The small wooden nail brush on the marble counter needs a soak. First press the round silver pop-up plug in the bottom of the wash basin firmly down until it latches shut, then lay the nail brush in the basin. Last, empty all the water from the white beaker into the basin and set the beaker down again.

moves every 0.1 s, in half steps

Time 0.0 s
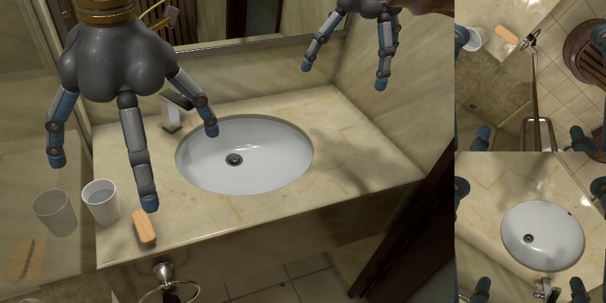C545 R573591417500600500405500470195t500390679i609500679m500609679r391500679e654554361 L470583337500600500595500530195t500610679i610500679m500390679r390500679e571526314

R499498498 L499500498
Rt500509504i495500502m500495502r505500502
R499498496t500544512i477502509m500477509r523501509
Rt500583508i450504512m499450512r550502512 L499498496
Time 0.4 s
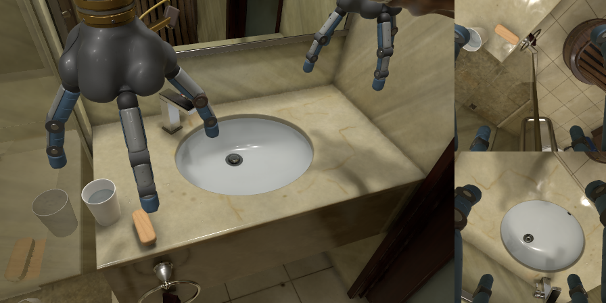C545 R573591417500600500405500470163t500416688i598501684m500598684r402500684e654555361 L470583337500600500595500530195t500610679i610500679m500390679r390500679e571526314

Rt500609488i439505510m499439510r561503510
Rt500593472i443503503m499443503r557503503
Rt500555474i466502499m500466499r534502499
Rt500521486i489501499m500489499r511501499
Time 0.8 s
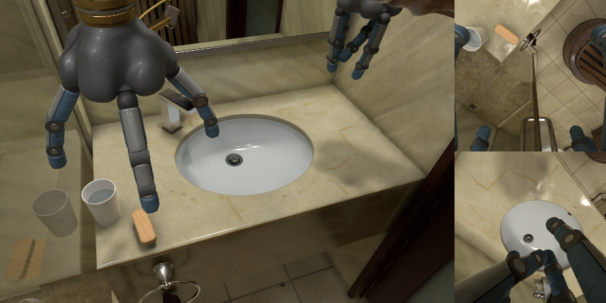C545 R573591417500600500405500470000t500522665i538505691m499538691r462504691e654555361 L470583337500600500595500530195t500610679i610500679m500390679r390500679e571526314

Rt500506495i500500499m500499499r500500499
Rt500496503i491498490m500494490r506499490
Rt500487509i490496468m501491469r510497469
Rt500481513i493495449m501497448r503497448
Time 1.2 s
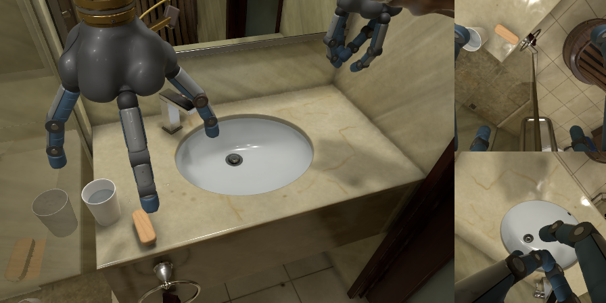C545 R573591417500600500405500470000t500521666i524502671m499531675r474502671e654555361 L470583337500600500595500530195t500610679i610500679m500390679r390500679e571526314

Rt500486509i507497454m501504453r495497454
Ri508498475m500497465
Rt500492504i507500494m500504490r494500494
Ri504500496m500503497r497500497
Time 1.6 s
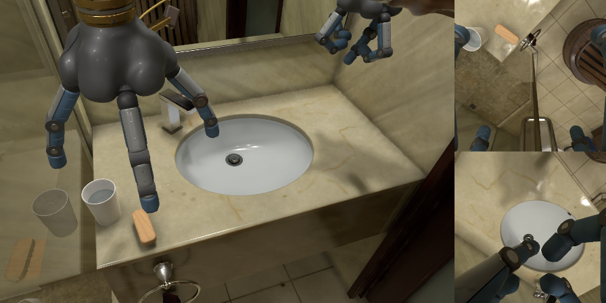C545 R573591417500600500405500470009t500503677i532500636m500532633r467500635e654555361 L470583337500600500595500530195t500610679i610500679m500390679r390500679e571526314

Lt500499500i498500500m500503500r503500500
Rt500498501m500502499r499500497 Lt500495501i492500502m500508502r509500502
Lt500473508i486500504m500517505r517500505
Lt500473507i486500503m500517504r517500504
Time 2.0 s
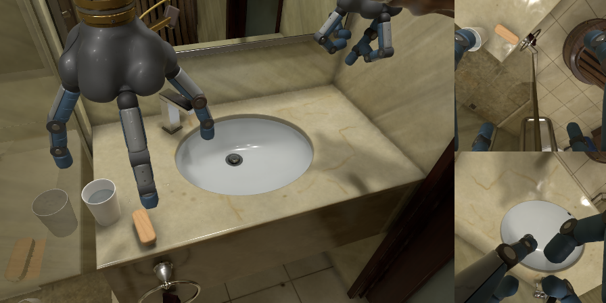C545 R573591417500600500405500470014t500500678i534500632m500534632r466500632e654555361 L470583337500600500595500530174t500594684i600500681m500401682r401500682e571526314

Lt500473506i488500503m500518504r518500504
Lt500473503i491500501m500518503r518500503
Lt500477501i493500500m500518502r518500502
Lt500483499i494500500m500518501r518500501
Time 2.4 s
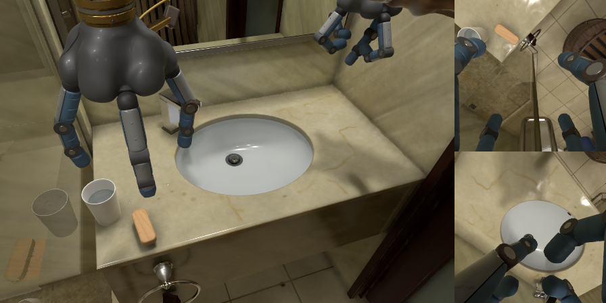C545 R573591417500600500405500470014t500500679i534500632m500534632r466500632e654555361 L470583337500600500595500530125t500565688i589500683m500420685r420500685e571526314

Lt500490498i494500499m500518500r518500500
Lt500491497i494500499m500518499r518500499
Lt500490496i494500499m500517498r517500498
Lt500489495i494500499m500517497r517500497
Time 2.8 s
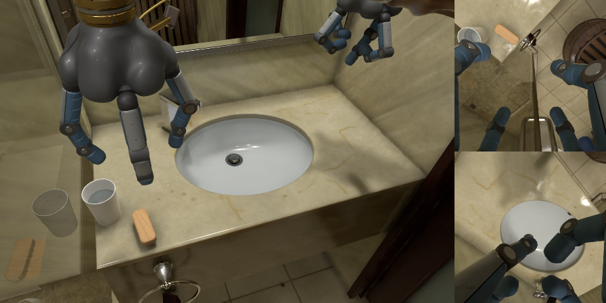C545 R573591417500600500405500470014t500500679i534500632m500534632r466500632e654555361 L470583337500600500595500530090t500551685i582500682m500441684r442500684e571526314

Lt500489495i494500499m500514497r517500497
Lt500492496i494500499m500512497r517500496
Li494500499m500509497r516500496
Li495500498m500506497r516500494
